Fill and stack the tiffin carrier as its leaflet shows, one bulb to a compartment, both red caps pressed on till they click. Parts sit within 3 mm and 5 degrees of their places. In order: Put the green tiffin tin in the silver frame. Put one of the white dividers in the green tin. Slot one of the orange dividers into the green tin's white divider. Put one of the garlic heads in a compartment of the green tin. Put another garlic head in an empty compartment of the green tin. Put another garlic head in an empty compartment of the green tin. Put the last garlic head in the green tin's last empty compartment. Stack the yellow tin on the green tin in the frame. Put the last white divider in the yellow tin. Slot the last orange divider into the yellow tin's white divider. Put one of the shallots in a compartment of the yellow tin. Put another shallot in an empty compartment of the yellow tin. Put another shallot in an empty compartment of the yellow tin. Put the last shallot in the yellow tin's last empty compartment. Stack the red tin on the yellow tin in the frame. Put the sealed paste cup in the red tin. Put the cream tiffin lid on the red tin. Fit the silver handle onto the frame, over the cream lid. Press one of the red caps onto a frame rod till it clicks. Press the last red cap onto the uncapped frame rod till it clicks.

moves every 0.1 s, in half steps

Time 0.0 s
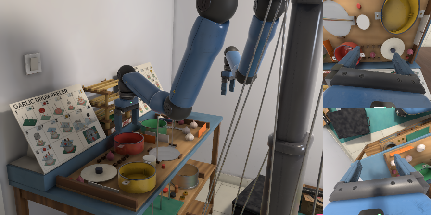C517 R599613693500600500440500420094e601571614 L466621566500600500440500420094e516579505

R500502500 L500502500
B502496503
B506485511
B511472521
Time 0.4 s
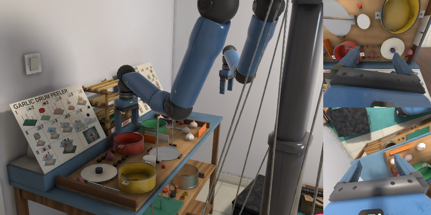C517 R597612695500600501441501419094e600571617 L466621566500600500441500419094e516579507

B516460529
B520451534
B521447538
B521449538
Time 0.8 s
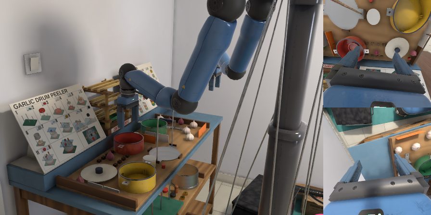C517 R581613721500600500451500413094e594571640 L466621578500600500451500413094e522579521

B519455534
B515463528
B510475520
B505488509
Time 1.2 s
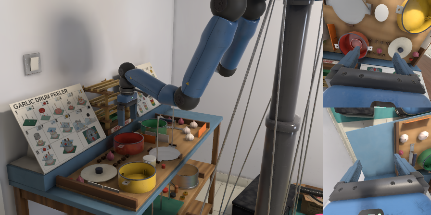C517 R569613735500600500458500409094e587571658 L464622584500600500458500409094e526579533

hold
hold
hold
hold
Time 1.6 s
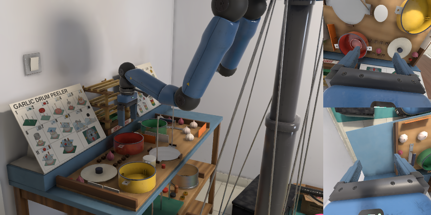C517 R569612734500600500458500409094e587571658 L465621583500600500458500409094e526579534

hold
R492510498500512500500 L499508484
R483512490500524500500 L500512454501502502500
R472512478499538503500 L500516422502504503500
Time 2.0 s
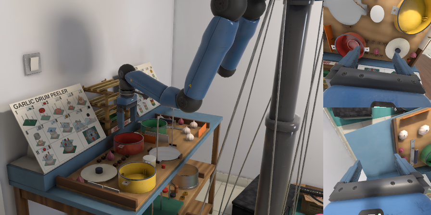C517 R567614734500600500446500416094e587571657 L465623577499600500457500410094e528580531

R463514467501552504500 L498520399502506503500
R456520465501560502500 L499526382502510503500
R452524465499564503460 L498530377503512505500
R448526467499566503460 L497532379503514505500
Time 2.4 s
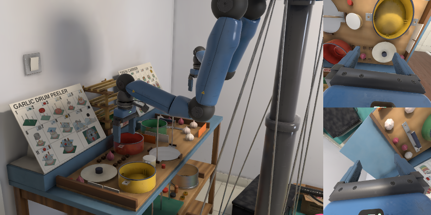C517 R556618725498600501414498449094e584574652 L464628551496600504450501414094e538584519

R448528467498566504460 L497532379505514507500
R447528466499566506500 L496530381505512511500
R448526463499566506500 L496526389505510514500
R447526461499566506460 L497524400502508511500
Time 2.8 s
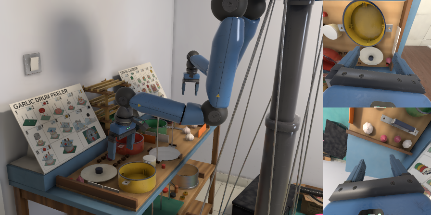C517 R546623719496600502400496491070e582576646 L464633528490599508443501418094e548585513

R447526461499566506460 L498522416501506509500
R448528463497566507500 L497518436
R448528468497566507500 L497514456
R450530469497566507500 L498510472
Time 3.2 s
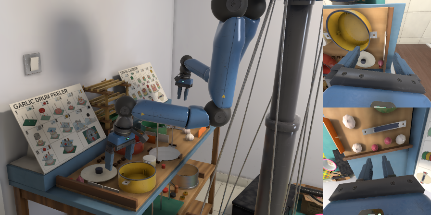C517 R533630710492600504412491547030e580578640 L463637513487599510441500420094e551586512

R451528468497566507500 L499508484
R454526469496566508500 L500506493500500500500
R455526470496568508500 L501502497
R456526472495568506500
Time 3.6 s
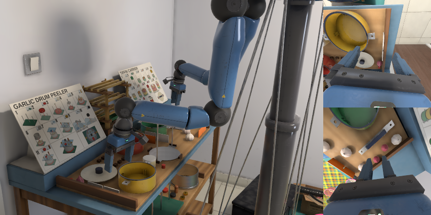C517 R522635703489599505447490584030e578579637 L463637511487599510440500420094e551586512

R457528473493566507500
R456528475494566509500
R453530474493566507500
R453530474493564507500
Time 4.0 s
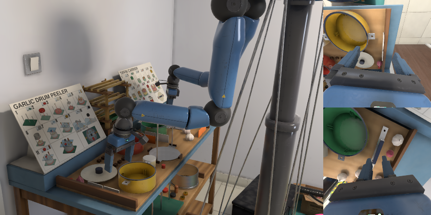C517 R512642697487599506495493600030e575579635 L463637511487599510441500420094e551586512

R454530476493562507500
R458528478493552507500
R462526480495542506500
R470522484496532505500
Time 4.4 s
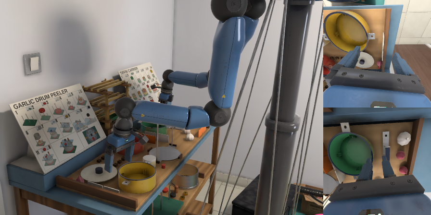C517 R504647693485599507530498595030e571577635 L463637511487599510441500420094e551586512

R477518487497524502500
R483512492498514501500
R489508495499508503500
hold
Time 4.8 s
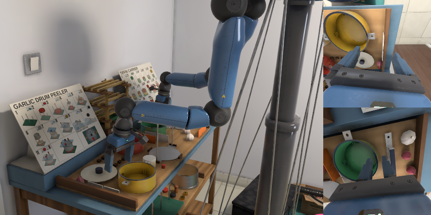C517 R500649691484598507542500591030e569577635 L463637511487599510441500420094e551586512

hold
hold
hold
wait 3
R500504500 L499504498
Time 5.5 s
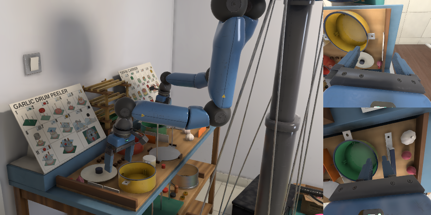C517 R500649691484598507542500591030e569577635 L463637511487599510441500420094e551586512

hold
R497504499
hold
hold
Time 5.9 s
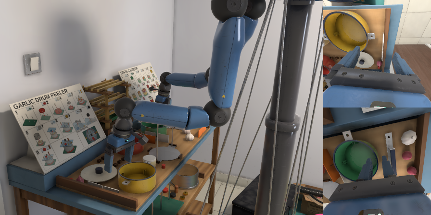C517 R500650690484598507542500591030e569577635 L463638511487599510441500420094e550586512

R503518498499500498500 L502504499
R505534497499502498500
R503542498 L500502500
R502540499500500500470
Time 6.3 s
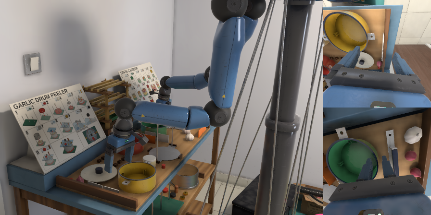C517 R501657690485599507543500590030e568576636 L463638511487599510441500420094e551586512

R500532500
R498522501
R500512500
hold
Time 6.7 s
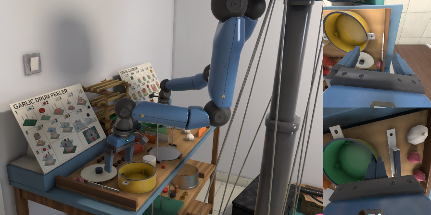C517 R501660690485599507543500590005e566575637 L463638511487599510441500420094e551586512

hold
R500482500500498500500 L489512502492496496460
R500458500500494500500 L479522505483490492460
R495436496501484502500 L470528509469482490460
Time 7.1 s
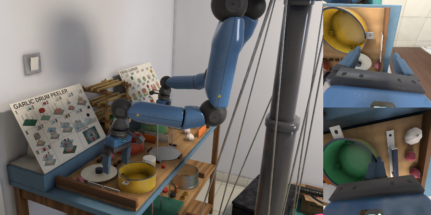C517 R501654690485599507539500592005e568576636 L460641512490600500445494417084e547585512

R491420487501472502500 L462532509460476488460
R483408475501462502500 L461532510460478491461
R476404465503456501500 L465528509464480493500
R472406452503452501500 L470524509474486494500
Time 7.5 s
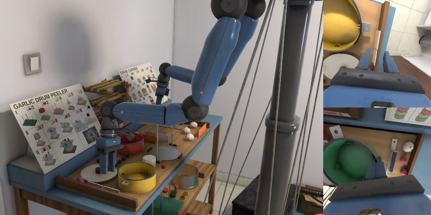C517 R497636685483598505514498599005e570578632 L453647514499596473457475413038e532583516

R468414439502450503500 L474522508484492494500
R463422428502450503500 L482518505493496497500
R460430418504452502500 L487512502497498499500
R458442407504456502500
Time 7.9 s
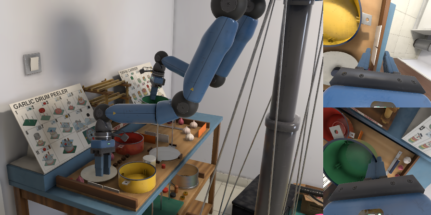C517 R489616667480598501473493596005e568578628 L448650515503593465460469414038e523580519

R457456399502458503500 L498502501
R458468390501460502500
R462480385500460500500
R471490384499460498500
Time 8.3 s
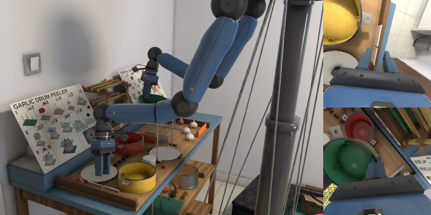C517 R481610646479598498448491585005e565578622 L448650515503594465460469414038e523580519

R484498385498458497500
R505502395497454495500
R524506411495452493500
R536508432494456492500
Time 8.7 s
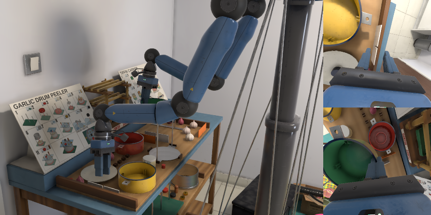C517 R482611621486598489419495559005e565579616 L448650515503594465460469414038e523580519

R541512450494464492500 L500502500
R537512465494474495500
R531512474495482496500
R522510482498490497500
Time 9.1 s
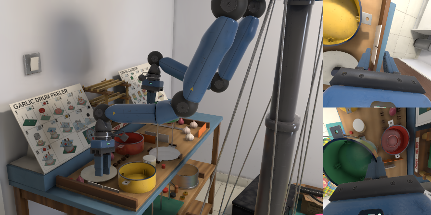C517 R489613614492598484410499543005e569581613 L448650515503594465460469414038e523580519

R512504489499496498500
R507502495499498498500
hold
hold
R500502500499500498500
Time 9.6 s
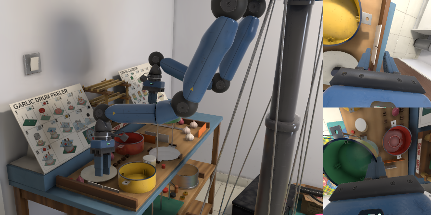C517 R491613613492598484409500542005e571581613 L448650515503594465460469414038e523580519

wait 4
R502500499
hold
R502500499
hold
hold
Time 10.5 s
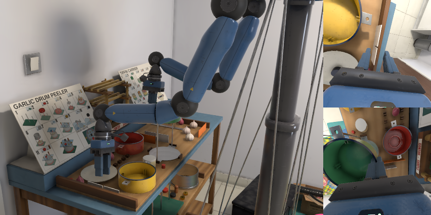C517 R491613613493598484409500542005e571581613 L448650515503594465460469414038e523580519

R504504499501500497500 L502520499
R504506499 L503536498
R503512501 L503544498
R501520502 L502542499
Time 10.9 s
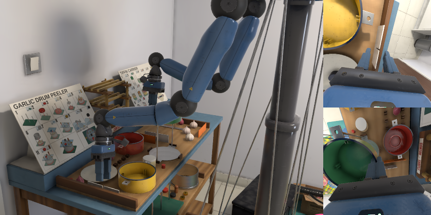C517 R491615613493599484409501542005e571581613 L448656515503594465460469414038e521580519

R500526500 L500534500
R500530500 L498522501500500500462
R500546500 L500512500
R500562500
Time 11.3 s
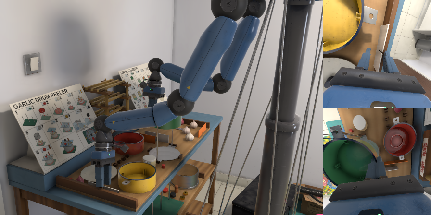C517 R491621613494599484409501542005e573582613 L448661515503594465460469414038e519579519

R502570499
R500574500
R500574500
R500572500
